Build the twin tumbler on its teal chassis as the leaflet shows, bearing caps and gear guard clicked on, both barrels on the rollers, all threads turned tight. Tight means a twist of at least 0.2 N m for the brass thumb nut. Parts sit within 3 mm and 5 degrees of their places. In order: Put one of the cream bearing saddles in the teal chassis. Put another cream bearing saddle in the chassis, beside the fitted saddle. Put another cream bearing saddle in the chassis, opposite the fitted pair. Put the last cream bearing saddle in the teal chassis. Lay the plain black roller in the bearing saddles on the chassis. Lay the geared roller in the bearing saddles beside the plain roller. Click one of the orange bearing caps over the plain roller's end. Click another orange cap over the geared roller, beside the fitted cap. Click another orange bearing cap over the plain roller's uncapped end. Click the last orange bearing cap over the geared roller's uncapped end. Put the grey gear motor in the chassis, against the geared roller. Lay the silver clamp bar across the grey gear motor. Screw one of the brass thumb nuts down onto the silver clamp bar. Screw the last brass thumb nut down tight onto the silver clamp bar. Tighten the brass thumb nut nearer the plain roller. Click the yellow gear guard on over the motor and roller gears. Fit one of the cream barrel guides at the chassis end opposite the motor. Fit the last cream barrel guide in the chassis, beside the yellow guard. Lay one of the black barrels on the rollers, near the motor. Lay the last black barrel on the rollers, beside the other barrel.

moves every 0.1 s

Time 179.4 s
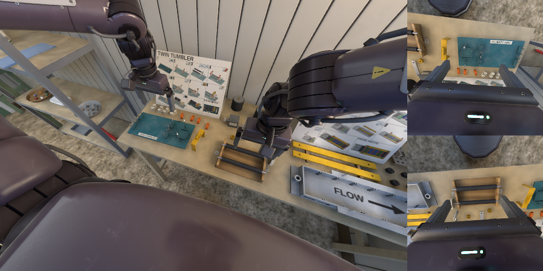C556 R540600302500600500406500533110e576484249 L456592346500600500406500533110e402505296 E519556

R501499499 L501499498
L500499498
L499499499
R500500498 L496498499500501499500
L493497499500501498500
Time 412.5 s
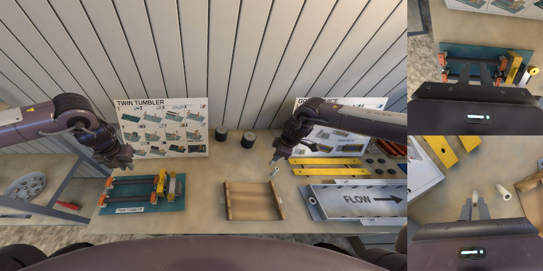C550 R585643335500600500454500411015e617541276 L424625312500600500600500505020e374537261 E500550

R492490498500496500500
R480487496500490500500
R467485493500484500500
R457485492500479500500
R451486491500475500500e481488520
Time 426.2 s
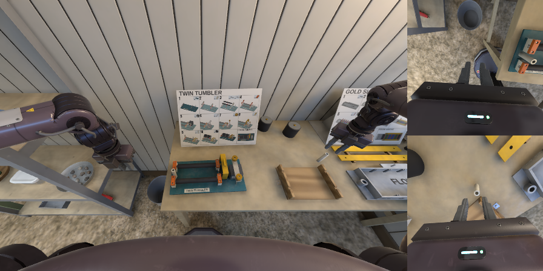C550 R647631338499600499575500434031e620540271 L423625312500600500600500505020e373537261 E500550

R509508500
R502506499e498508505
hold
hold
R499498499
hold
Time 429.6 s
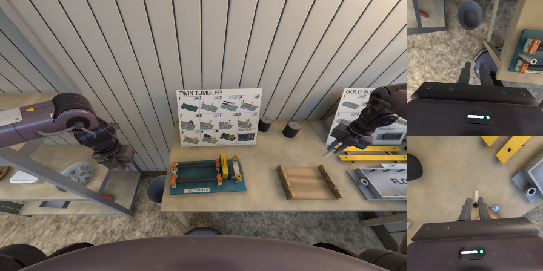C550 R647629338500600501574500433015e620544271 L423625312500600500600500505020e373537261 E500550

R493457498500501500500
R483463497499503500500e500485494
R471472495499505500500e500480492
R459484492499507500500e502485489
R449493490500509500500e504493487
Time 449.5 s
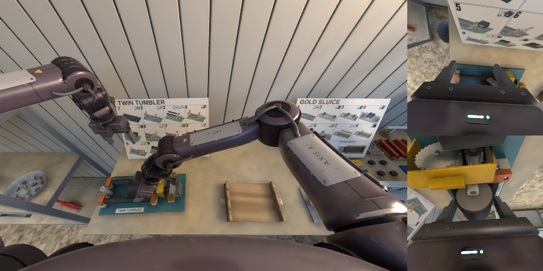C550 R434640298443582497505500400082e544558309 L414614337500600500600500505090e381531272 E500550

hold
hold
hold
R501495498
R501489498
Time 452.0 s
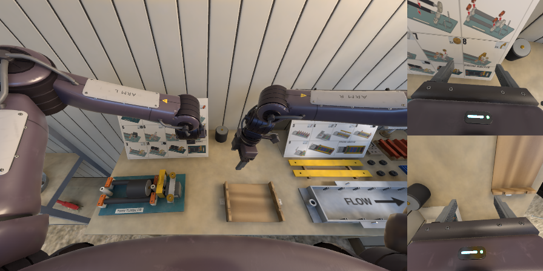C550 R535625324486599500505500400082e604533288 L489620353497580560600500505092e422529304 E500550

R553499513500500492500e513495486 L550502509514500501500
R551499512500500492500e509495489 L550501509513500501500
R544499511501500493500e507497491 L550501511513501500500
R535499509501500494500 L548502513513501500500
R525498507501500496500 L542501518511500500500
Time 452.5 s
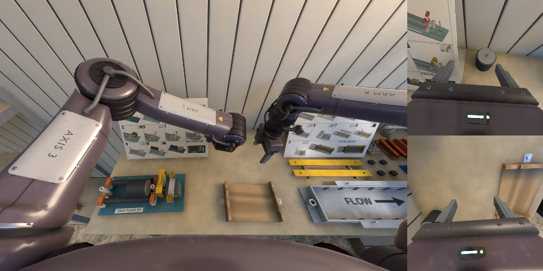C550 R560625331498600500505500400082e610531281 L517622360497563577600500504092e454535307 E500550

R516499503500500497500 L531500524509500500500
R508499501 L518501529506500500500e516519499
L505504532503500500500e498524503
L497510529e494523504
L494517521e497520503
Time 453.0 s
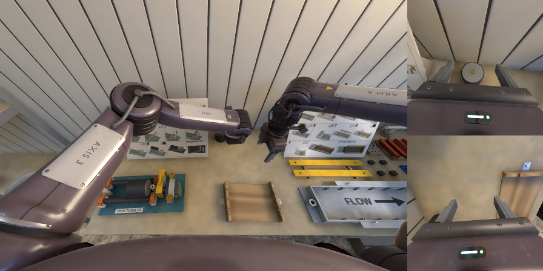C550 R563625332500600500505500400082e611531280 L524626375496557582600500505092e462546307 E500550

L496518511e498518500
L498514503e497517502
L498508500
hold
hold
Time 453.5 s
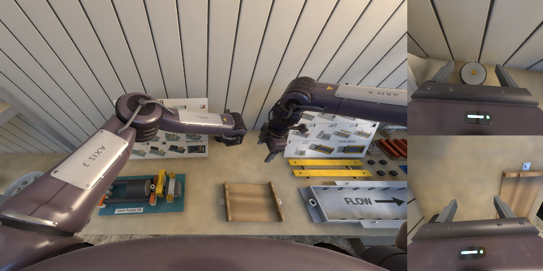C550 R563625332500600500505500400082e611531280 L524631378496557582600500505092e461552307 E500550

hold
hold
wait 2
R498499499 L497499498
R497499499
hold
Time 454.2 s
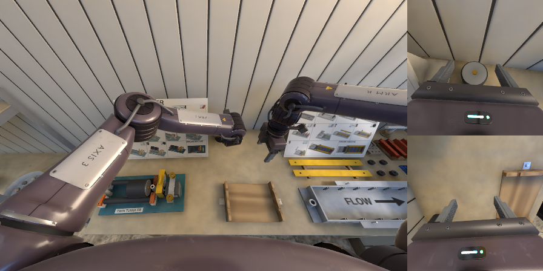C550 R563625332500600500505500400082e611531280 L523631377496557582600500505092e461552307 E500550

hold
L499499499
L499500499
L499504499
L499509499
L499513500
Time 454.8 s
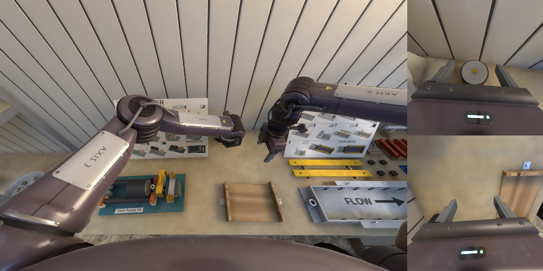C550 R563625332500600500505500400082e611531280 L523634378496557582600500505092e461554307 E500550

L499516500e503514498
L499517499500501500500e498517499
L499517499e501517497
L498517499e501517497
L499516498e500517497
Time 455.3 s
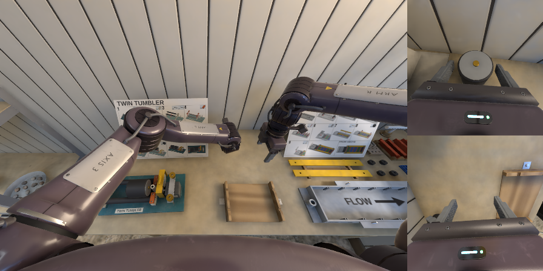C550 R563625332500600500505500400082e611531280 L523645378497557582600500504092e461562306 E500550

L499512499e501514497
L499508499
L499504499
hold
L499499498
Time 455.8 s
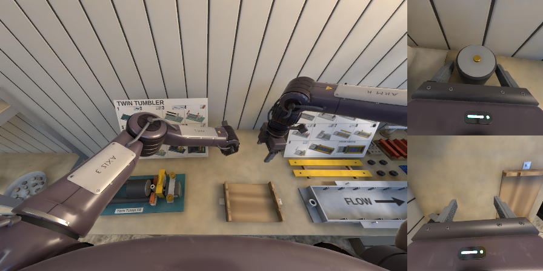C550 R563625332500600500505500400082e611531280 L524648378497557582600500504092e461565306 E500550

hold
L498498499500500500460
L499499499500500500460
L499499499500500500460
hold
L499499499500500500460
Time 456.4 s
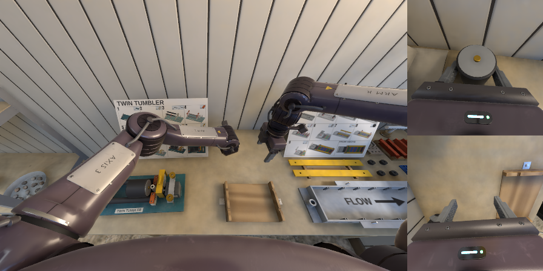C550 R563625332500600500505500400082e611531280 L523648378497557582600500504070e461565306 E500550

L499499499500500500460
L499499499500500500490
L499499498500500500490e505498499
L499499498500500500490e511493498
L499499498500500500490e512492498
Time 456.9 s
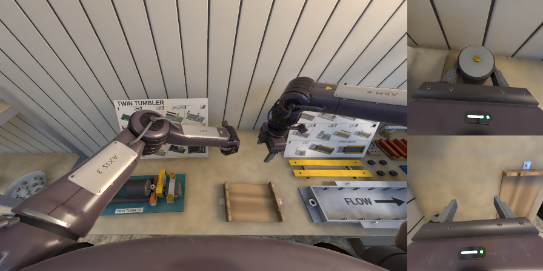C550 R563625332500600500505500400082e611531280 L524648378497557582600500504065e463563306 E500550

L499495495e506494499
L499490489e500495500
L500488477e496495502
L500490462e496500500
L501494451501499500500e499508499
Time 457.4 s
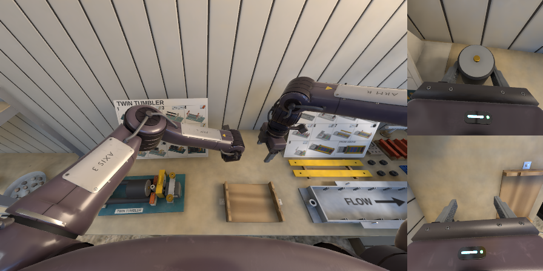C550 R563625331500600500505500400082e611531280 L524644365497558582600500504064e462560306 E500550

L501498446e502515497
L499498449498497500500e503519496
L497497452496496499500e512507495
L490495460492492499500e528472495
L481492470487486499500e527451497
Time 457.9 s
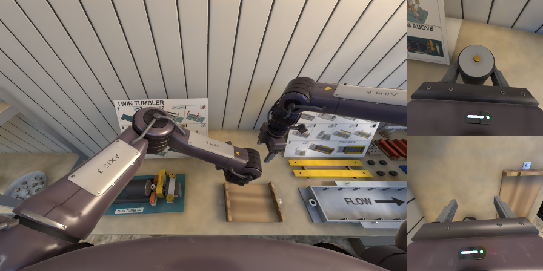C550 R563625332500600500505500400082e611531280 L521643340491565575599499513064e467561305 E500550

L472490478483481497500e506456501
L463488487478476494500e477470508
L458484496473471490500e455478512
L458483502473470486500e446477510
L460482504475470483500e445470504
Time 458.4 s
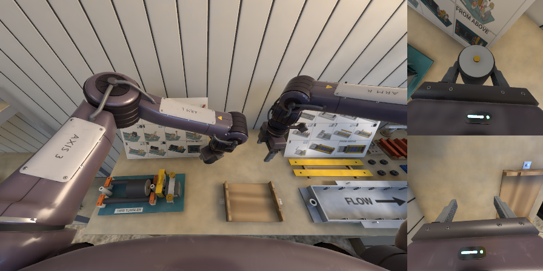C550 R563624332500600500505500400082e611531280 L501636336479593529580499560064e453542308 E500550

L463480505477469480500e443468498
L465479505479470477500e438478493
L466478506482470474500e429494488
L466478508485470472500
L466478511489470471500
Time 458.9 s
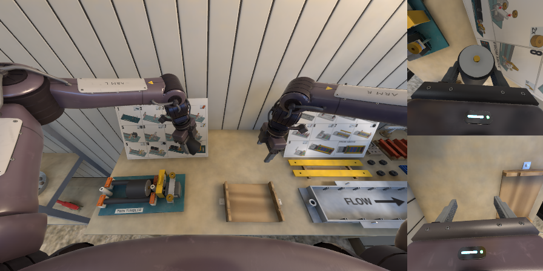C550 R563625332500600500505500400082e611531280 L482626341521598493534499594064e415535303 E500550

L468478512492472472500
L472480510495476476500
L478484508498481481500
L486488506499487487500
L493492504500492492500
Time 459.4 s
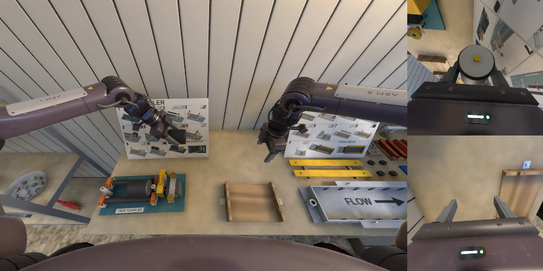C550 R564625332500600500505500400082e612531280 L471617346556583502497500600064e388545286 E500550

L498496502
hold
hold
hold
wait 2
L500499498500500499500
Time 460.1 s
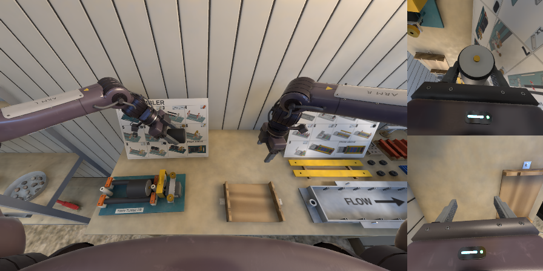C550 R563625332500600500505500400082e612531280 L470617346557582503495500600064e386546284 E500550

L501499499
hold
hold
L500498498
B497503500
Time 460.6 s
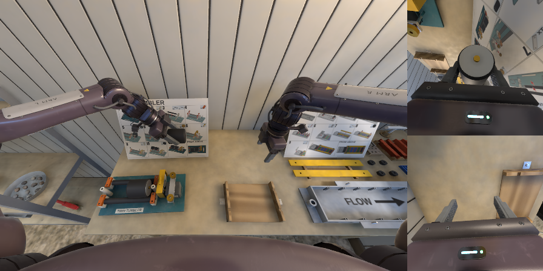C550 R563625332500600500505500400082e611531280 L471618346558582503495500600064e386546284 E500550

B491510500
B484518499
B477526499
B470534500
B464540500
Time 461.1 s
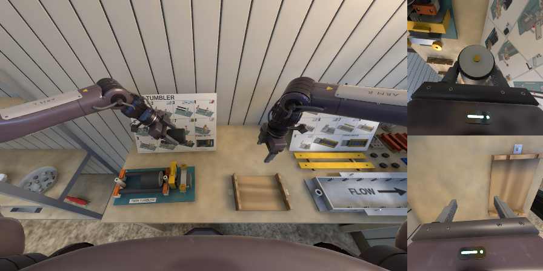C550 R563625331500600500505500400082e613531281 L470617346557582503495500600064e387546284 E500550

B461544499
B459546498
B458547499
B459547499
B461545499
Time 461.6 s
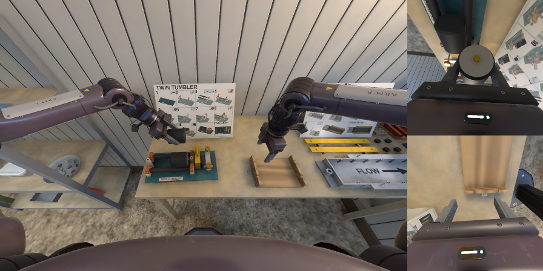C550 R563625332500600500505500400082e614531283 L471617346558582503495500600064e388546286 E500550

B464540499
B469535499
B475529499
B481521500
B489512500
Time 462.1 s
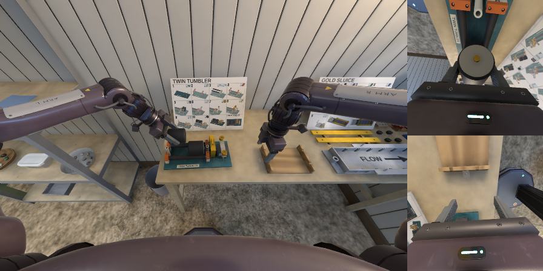C550 R564625332500600500505500400082e613531282 L471617347558582503495500600064e388546286 E500550

B496505500
hold
hold
hold
hold
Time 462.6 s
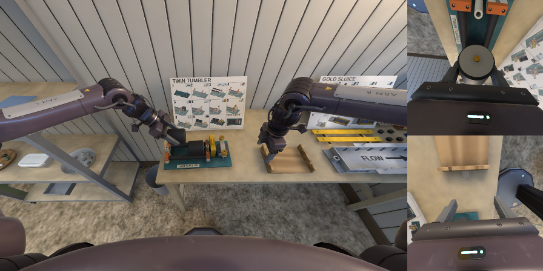C550 R563625331500600500505500400082e611531280 L470618346557582503495500600064e386546283 E500550

hold
hold
hold
hold
hold
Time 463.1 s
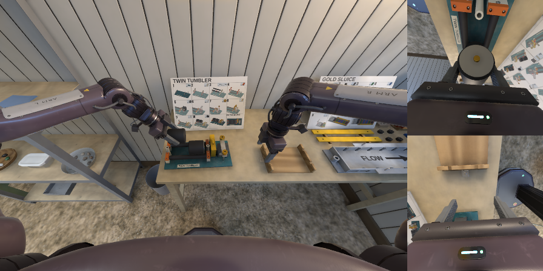C550 R563625332500600500505500400082e611531280 L471617346558582503495500600064e386546284 E500550

L500503498
L499508498
L498517498
L498524498
L499524499
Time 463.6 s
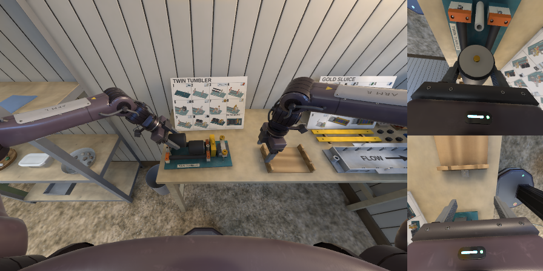C550 R563625332500600500505500400082e612531280 L470627346558582503495500600064e386549284 E500550

L499519499
L499512498500499500500
L499507498
L500502498
hold
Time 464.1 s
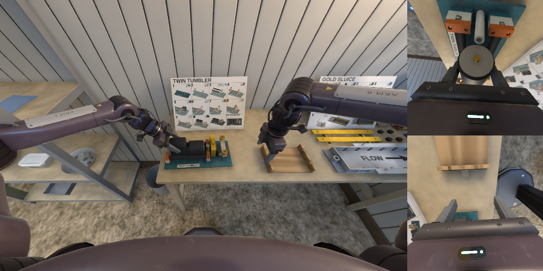C550 R563625332500600500505500400082e612531280 L470632346557582503494500600064e387552285 E500550

L500498499
hold
L500499499
L500504499
L499509499
L499510499
L499508499
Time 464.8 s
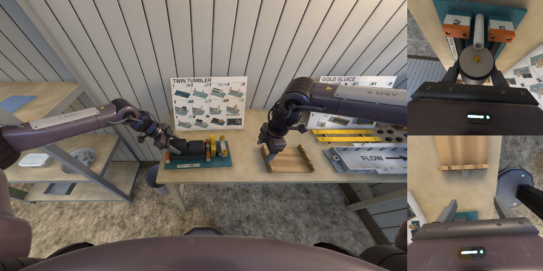C550 R563625332500600500505500400082e611531280 L470636346558582503495500600064e387554285 E500550

L500507499501500499500
L500506499
L500505499
L500504499
hold
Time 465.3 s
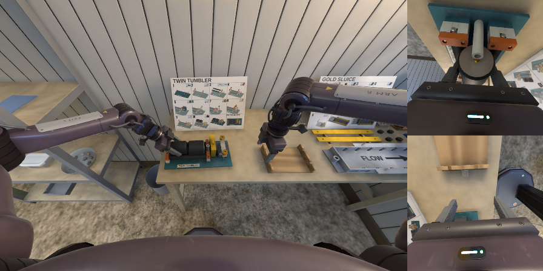C550 R563625332500600500505500400082e612531280 L470640346558581503495500600064e388556286 E500550

hold
hold
L500499499500501500518
hold
L500499499500500500500
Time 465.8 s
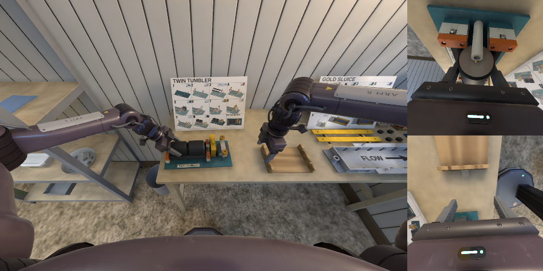C550 R563625332500600500505500400082e611531280 L470641346558581503495500600064e388556286 E500550

hold
hold
hold
L499499498
L499494498
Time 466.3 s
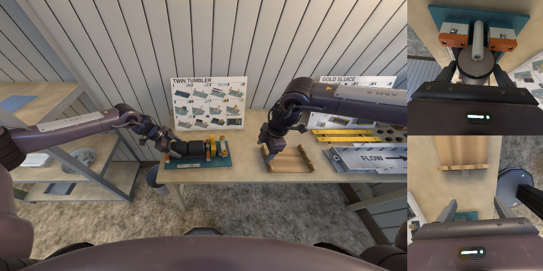C550 R563625332500600500505500400082e611531280 L470640346558581503495500600082e388556286 E500550

L500487499e501491501
L499476499
L496466498
L492458498
L489455498
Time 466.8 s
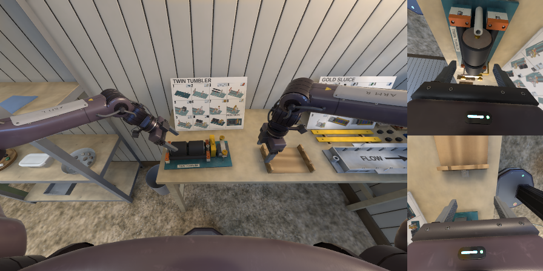C550 R563625332500600500505500400082e611531280 L467623346558581503495499600082e385550283 E500550

L487456498
L486459498
L487466498
L490474498
L494482499
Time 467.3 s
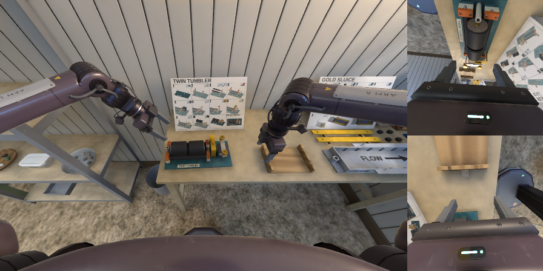C550 R563625332500600500505500400082e611531281 L461605346558581503495500600082e382543278 E500550

L496489499
L498495499
hold
hold
hold
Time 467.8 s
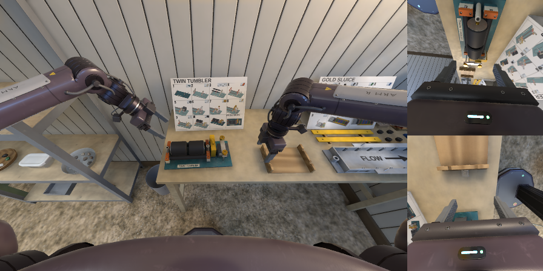C550 R563625332500600500505500400082e611531281 L460603346558581503495500600082e381542278 E500550

hold
hold
hold
hold
hold
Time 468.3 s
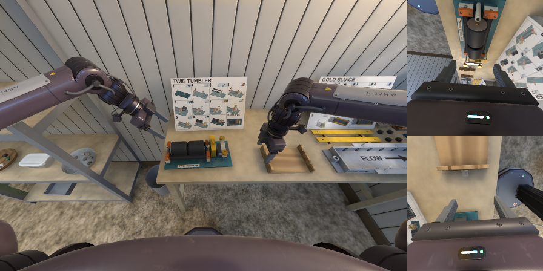C550 R563625332500600500505500400082e611531281 L460603346558581503495500600082e381542278 E500550

done
